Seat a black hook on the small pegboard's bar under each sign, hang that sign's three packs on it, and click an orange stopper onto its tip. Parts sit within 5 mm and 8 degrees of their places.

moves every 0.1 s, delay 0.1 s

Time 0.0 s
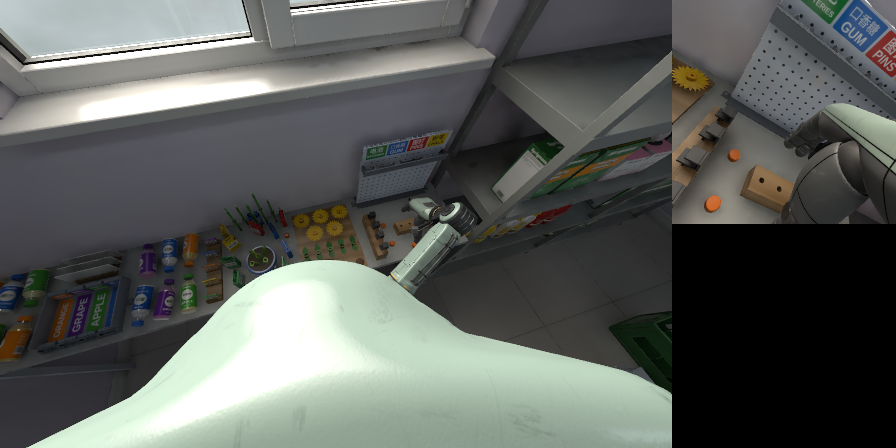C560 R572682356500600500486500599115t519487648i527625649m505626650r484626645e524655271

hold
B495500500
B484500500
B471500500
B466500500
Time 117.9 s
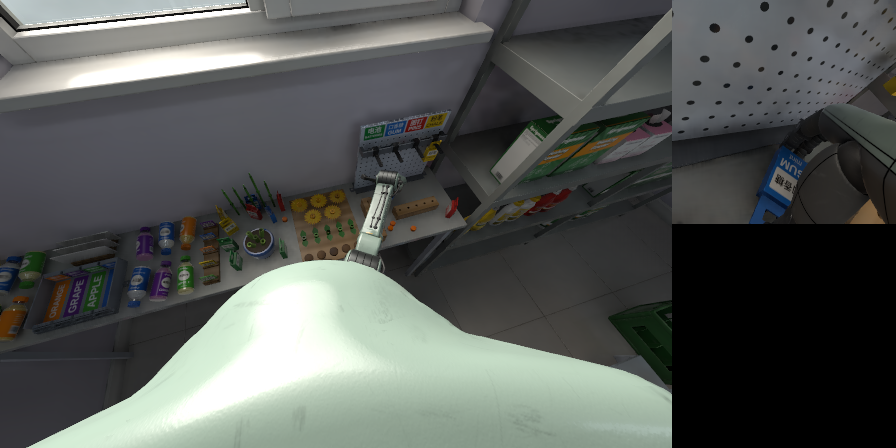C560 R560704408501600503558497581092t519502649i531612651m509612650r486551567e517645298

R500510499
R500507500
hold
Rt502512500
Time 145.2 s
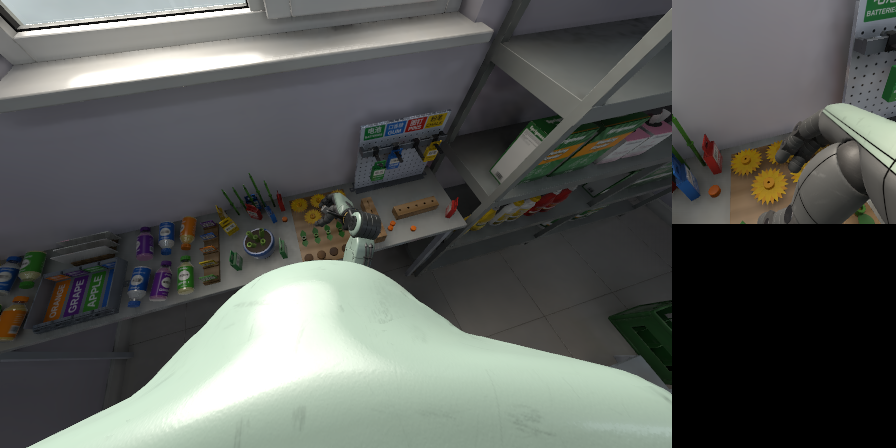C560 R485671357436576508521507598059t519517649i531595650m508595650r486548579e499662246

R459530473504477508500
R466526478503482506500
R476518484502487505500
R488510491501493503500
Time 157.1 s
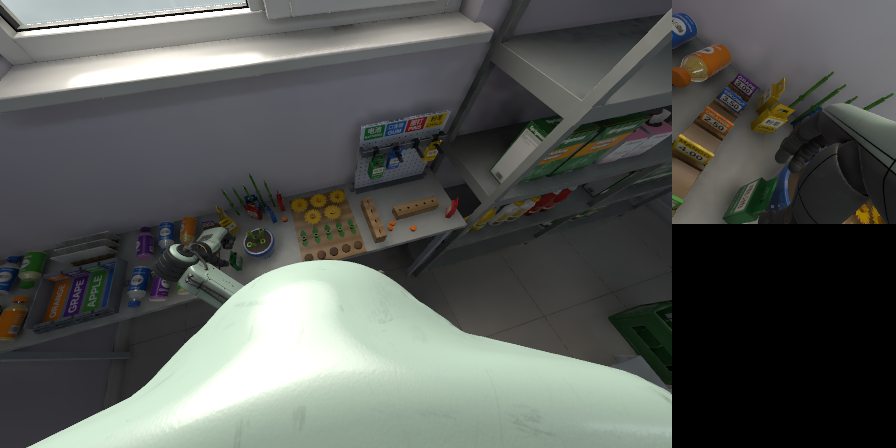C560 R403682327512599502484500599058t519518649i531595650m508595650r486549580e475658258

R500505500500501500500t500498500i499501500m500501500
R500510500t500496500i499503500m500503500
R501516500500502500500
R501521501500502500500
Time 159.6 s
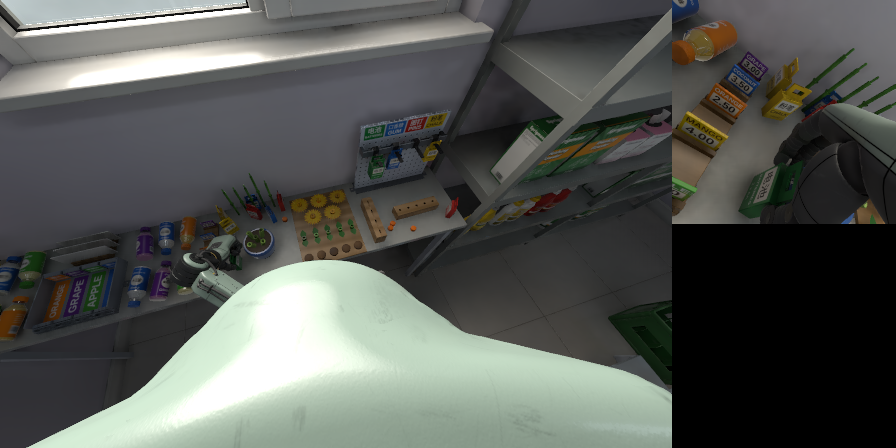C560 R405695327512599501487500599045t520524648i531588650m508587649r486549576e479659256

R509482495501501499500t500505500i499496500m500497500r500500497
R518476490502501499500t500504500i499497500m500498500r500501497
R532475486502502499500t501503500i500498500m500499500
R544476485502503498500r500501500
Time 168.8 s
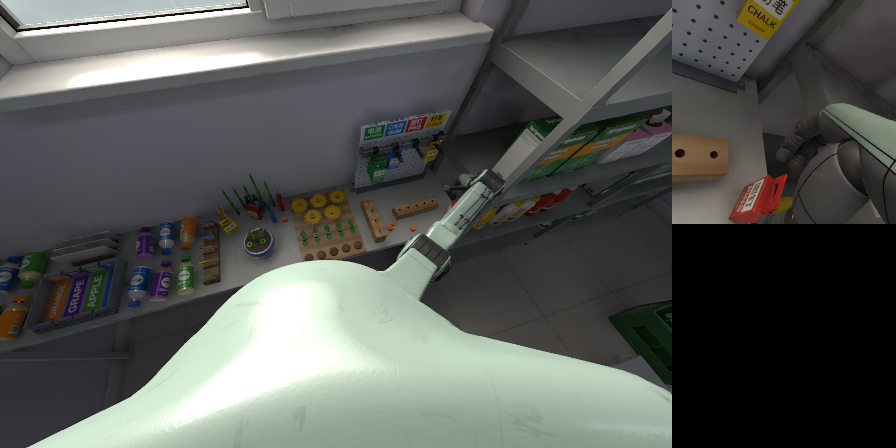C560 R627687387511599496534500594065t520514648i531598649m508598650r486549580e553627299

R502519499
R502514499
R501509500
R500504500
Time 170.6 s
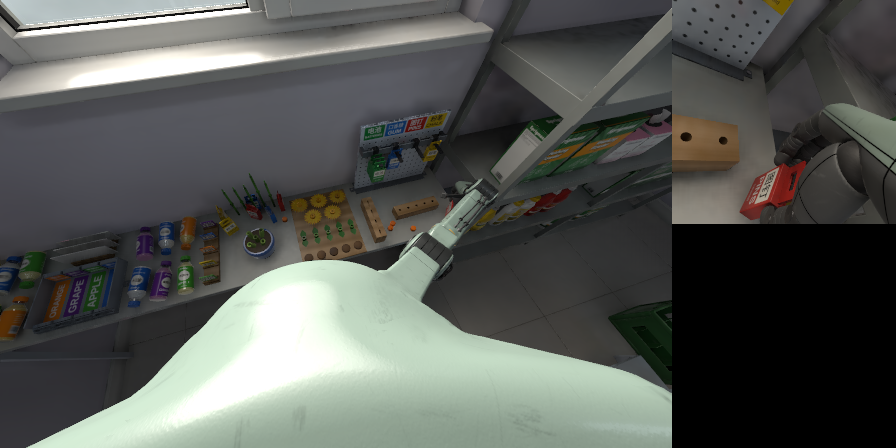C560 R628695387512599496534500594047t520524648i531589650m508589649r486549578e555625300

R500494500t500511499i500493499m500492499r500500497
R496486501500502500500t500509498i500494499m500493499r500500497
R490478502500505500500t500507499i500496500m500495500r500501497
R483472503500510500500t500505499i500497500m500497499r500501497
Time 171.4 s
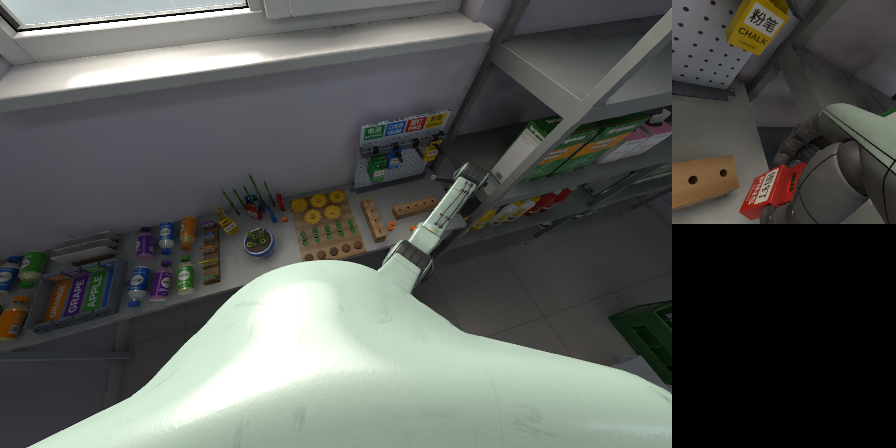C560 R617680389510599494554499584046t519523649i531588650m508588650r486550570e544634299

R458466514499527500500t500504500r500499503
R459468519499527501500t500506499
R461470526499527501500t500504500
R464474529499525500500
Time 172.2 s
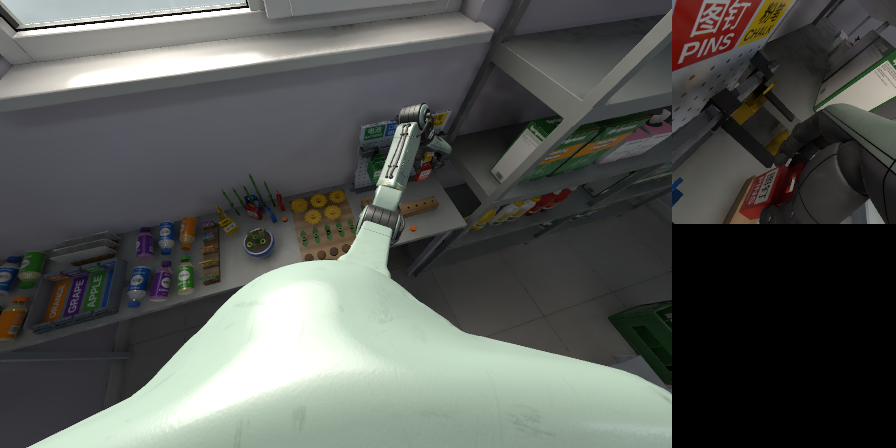C560 R587656405504599489596500528047t519522649i531589650m508589650r486549574e527622321

hold
Rr500499502
R500500501t500501499
R500500503
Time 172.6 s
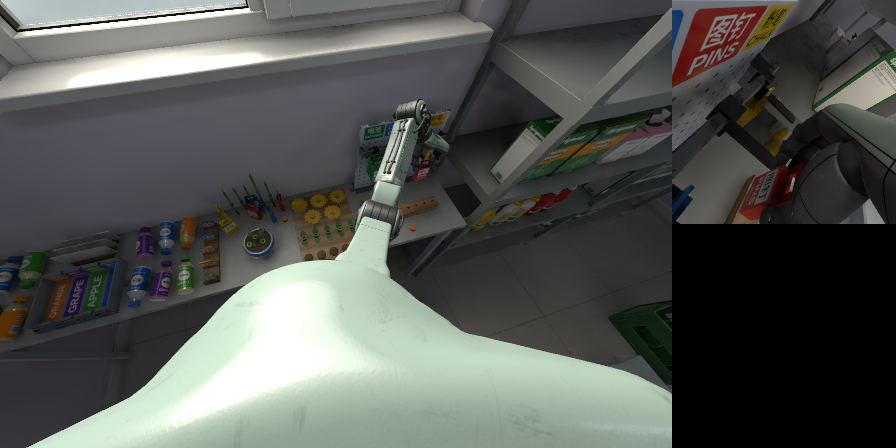C560 R586656405503599488596500527048t519522649i530589650m508589650r486549576e527621322

R499499505r500500501
R498499510t500503500i500499500
R497500514t500506499i500497499m500497499r500501498
R495500517499501500500t501508499m500496499r500500496
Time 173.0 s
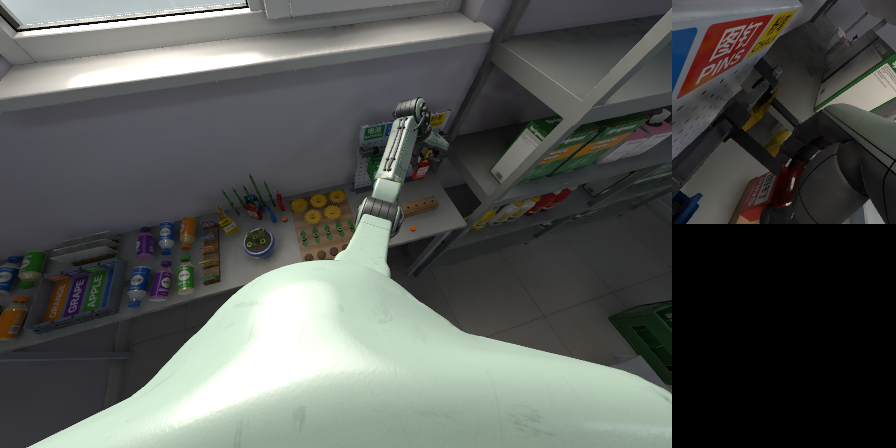C560 R585656407503599488596500527048t519522648i530589650m508589650r486548578e527619324

R494500519t500507499
R495499516t500506500r500500497
R496499510i500497500r500501497
R498499505r500501497
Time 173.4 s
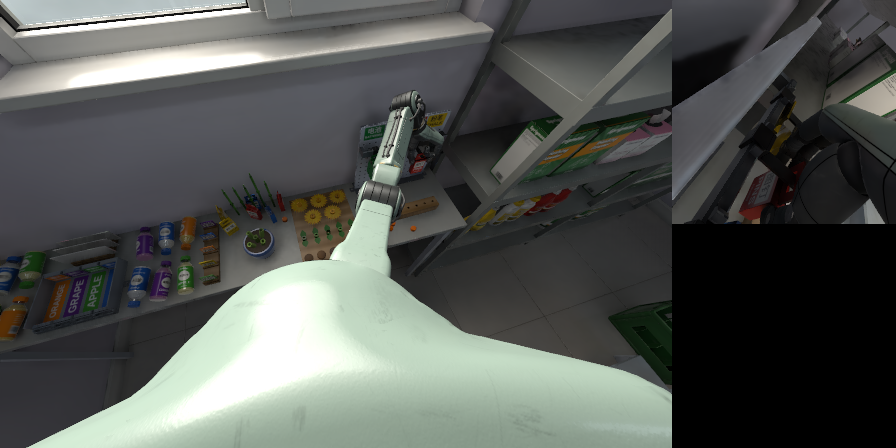C560 R584656415503599487596500526046t519523648i531588650m508588650r486548574e526610330

Rt500505499i500498500r500501498
Rt500504499m500497499r500501500
Rt500503500i500499500r500500501
Rt500502500m500499500
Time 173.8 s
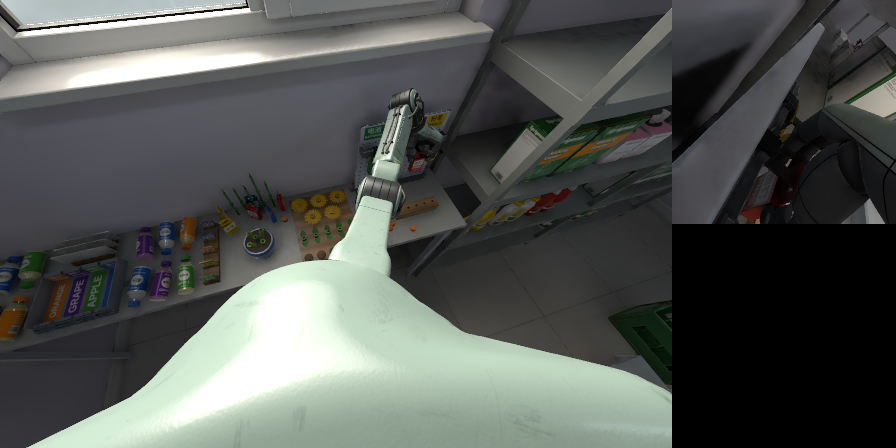C560 R583656417503599487596500526046t519523649i531588650m508588650r486550571e526608331

Rt500501500i500499500
Rt500501500i500501500m500501500r500500499
Rt500499500
Ri500502500m500501500
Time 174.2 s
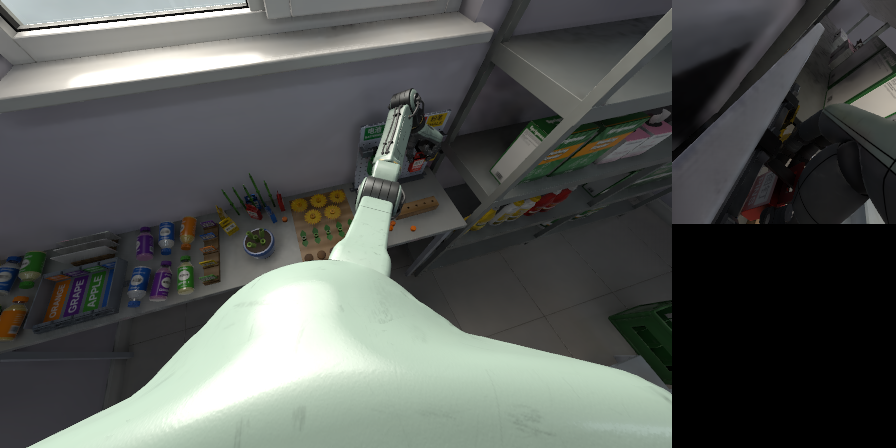C560 R583656417503599487596500526048t519522649i531589650m508589650r486550571e526608331

Rt500499500m500501500
Rt500497500i500504500m500504500
Rt500496500i500505500m500505500r500499503
Rr500499506
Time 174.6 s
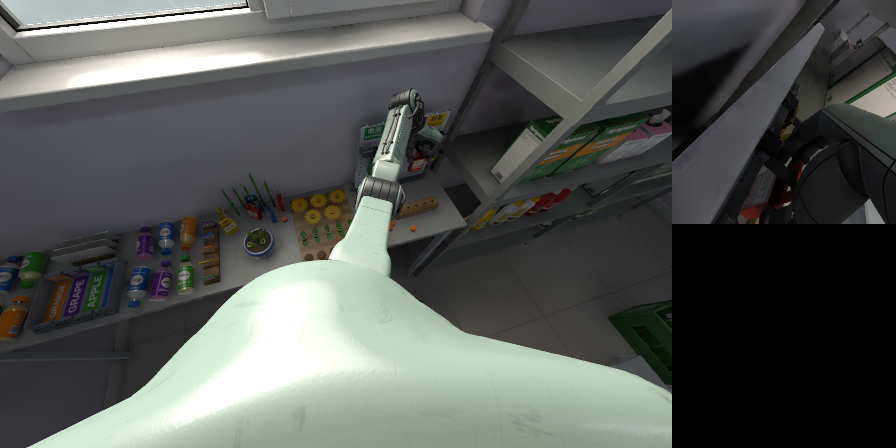C560 R583656417503599487596500526053t519520649i531592650m508592650r486550571e526608331

Rr500499507
R500499500
R500496500r500500503
R499490501
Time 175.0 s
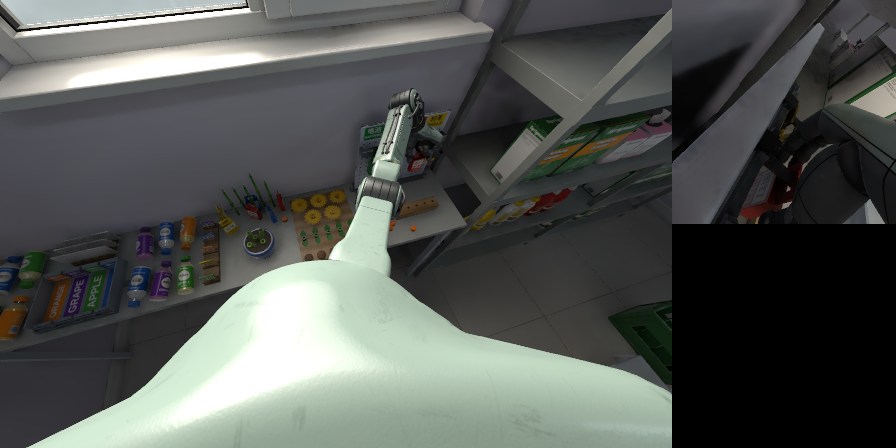C560 R583655417503599487596500526058t519517649i531595650m508595650r486548578e526608331

R497481502501500500500
R494475501503501500500
R486475498507504501500
R478479494510506502500
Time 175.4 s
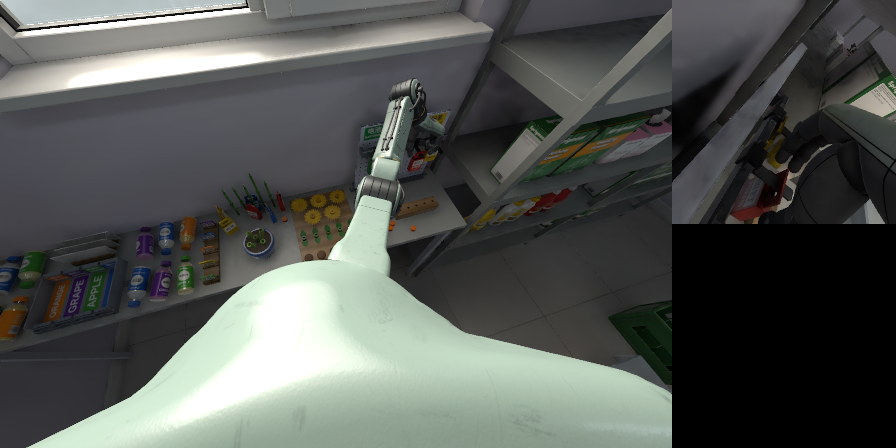C560 R581647417503600491597499525059t519517649i531595650m508595650r486549579e526608331

R472484491513507502500
R469488490515509502500
R465492489517510503500
R461492487519511503500
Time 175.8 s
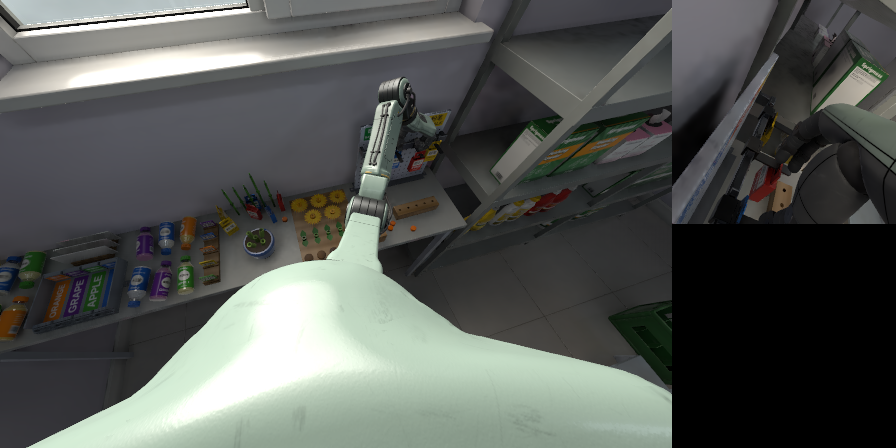C560 R568640415500599513599498513059t519517649i531595650m508595650r486549579e520620325

R456493485520511503500
R450495484521511503500
R446499483520511503500
R443504483516510503500
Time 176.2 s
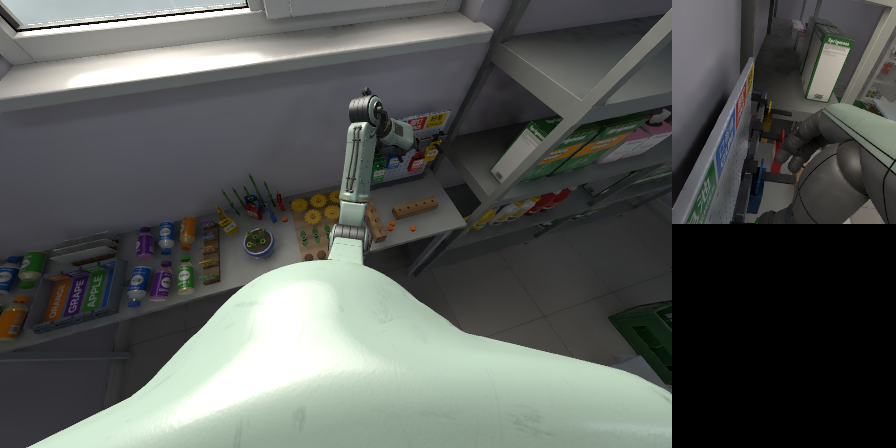C560 R548637409501590543600500496059t519517649i531595650m508595650r486549579e509634314

R443508484512507502500
R443514486508504502500
R443519486504503501500
R443521486
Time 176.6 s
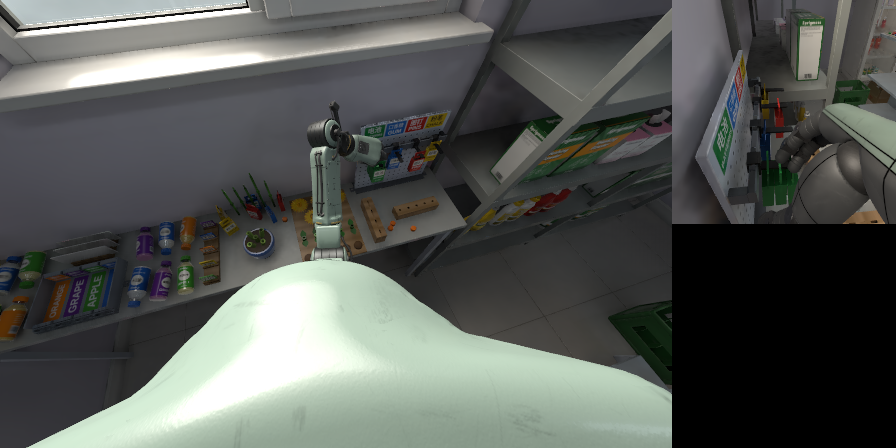C560 R523640403504582557599505487059t519517649i531595650m508595650r486549579e496644302

R443522486
R443523486
R444523486
R444523487
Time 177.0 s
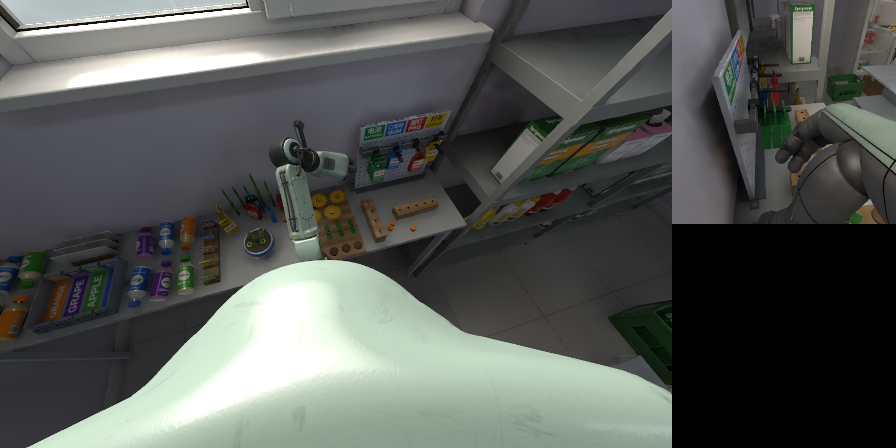C560 R498650397505581558599504486059t519517649i531595650m508595650r486549579e486648294

R444523487
R444523486
R444523486
R444522486
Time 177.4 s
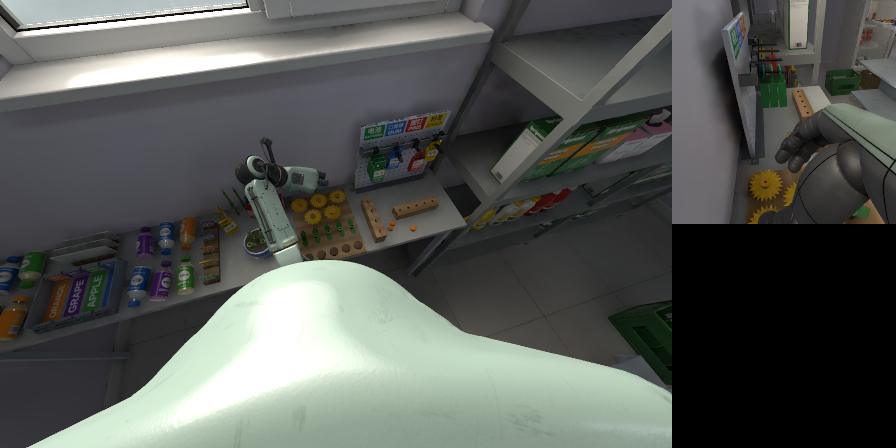C560 R473660391505581558599504486059t519517649i531595650m508595650r486549579e477649289

R444522486
R444522486
R444522487
R444522487
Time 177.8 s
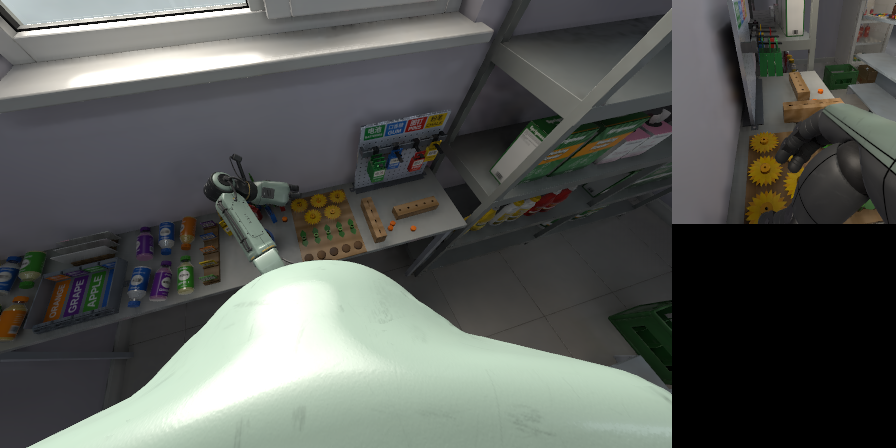C560 R448670385505581558599504486059t519517649i531595650m508595650r486549579e467647287

R444521486
R444522486
R446521487
R456517489
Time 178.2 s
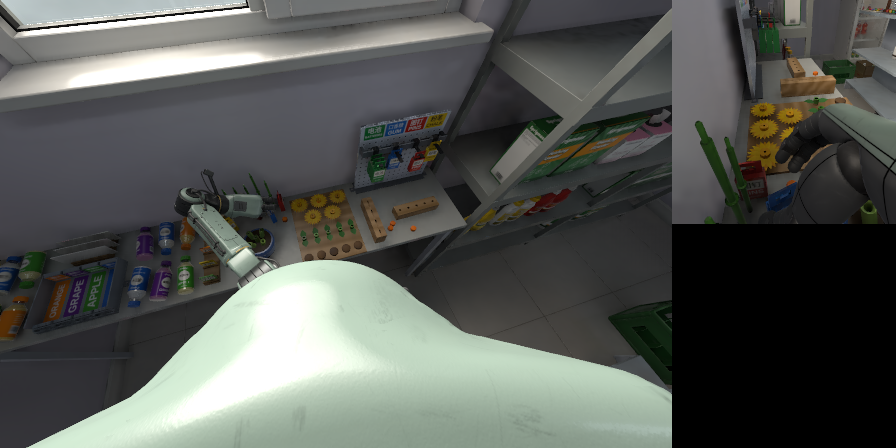C560 R424680379505581558599504486059t519517649i531595650m508595650r486549579e454641288

R469511492
R485505496
R496501499
hold
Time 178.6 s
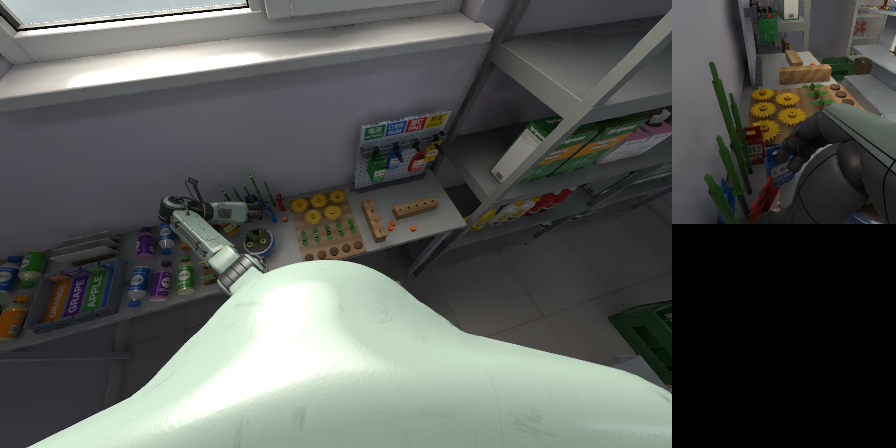C560 R412684376505581558599504486059t519517649i531595650m508595650r486549579e445634289

hold
R500505502500499501500
R500510503500498501500
R500516504500497500500
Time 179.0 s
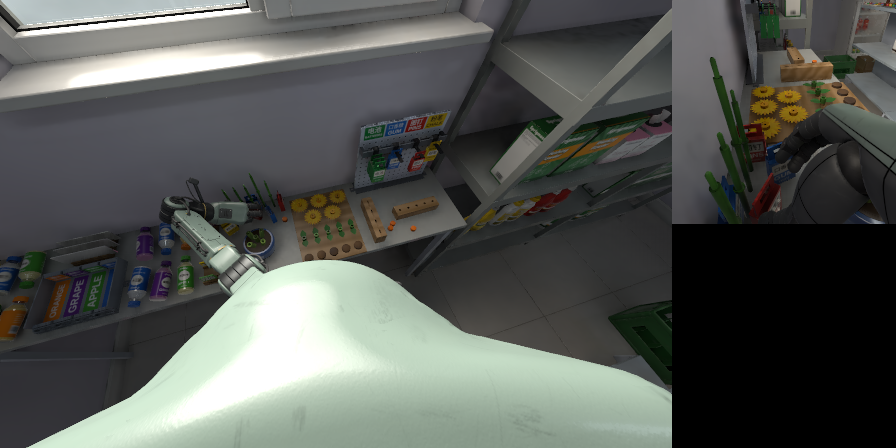C560 R412686376503582558599505487059t519517649i531595650m508595650r486549579e445635289

R500519506500497500500
R500518506500498500500
R500516505
R500516505
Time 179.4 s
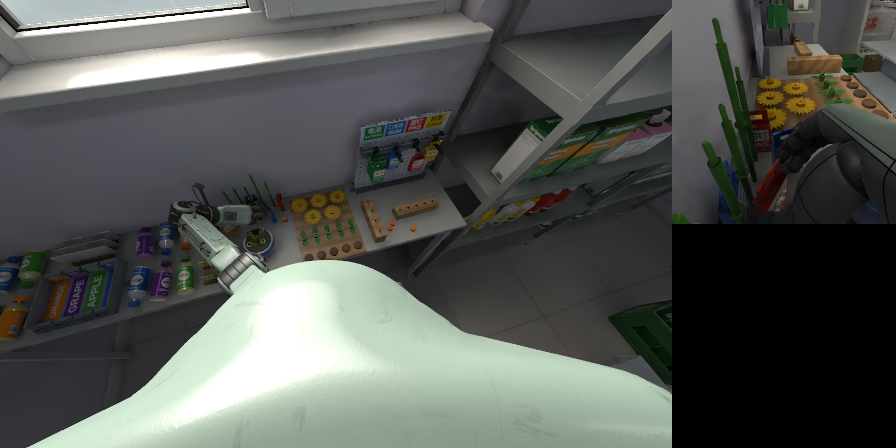C560 R412693379502582558599505490059t519517649i531595650m508595650r486549579e445634290

R500514505
R500510503
R500507502
R500504501
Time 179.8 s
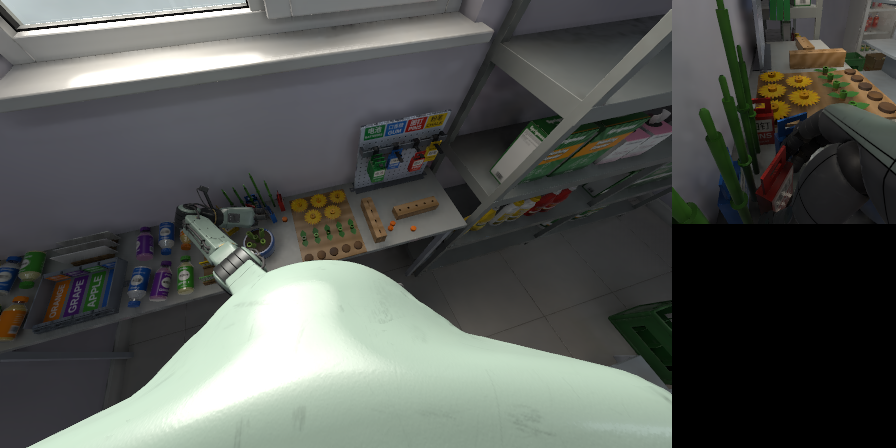C560 R412699380502582558599505490059t519517649i531595650m508595650r486549579e443631293

hold
hold
hold
Rt500504500i500496500m500496500
Rt500505500i500495500m500495500
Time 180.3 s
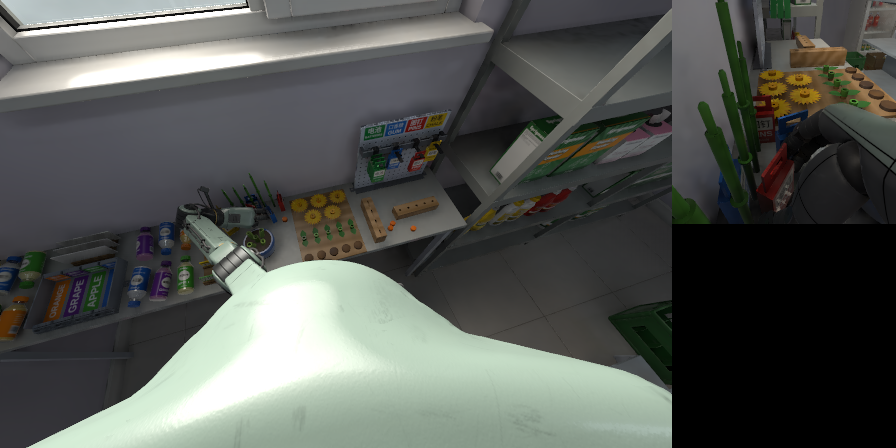C560 R412700381501582558599505491059t519517649i531595650m508595650r486549579e443630293

Rt500505500i500495500m500494500
Rt500502500i500499500m500499500
Rt501506499i500497499m500498499r500500499
Rt501511498i499495499m500496498r500500496
Rt501512498i499493499m500495499
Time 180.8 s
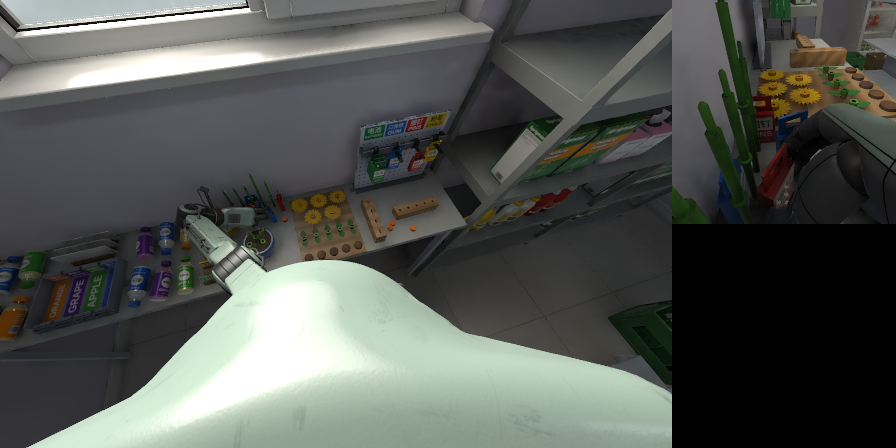C560 R412700381501582558599505491049t519522649i531591650m508590650r486549579e443630293

Rt501512498i499492499m500494499r500500496
R500498499r500500497
R500496498t501511498r500500497
R500492495t500509498i500494499m499496499r500501497
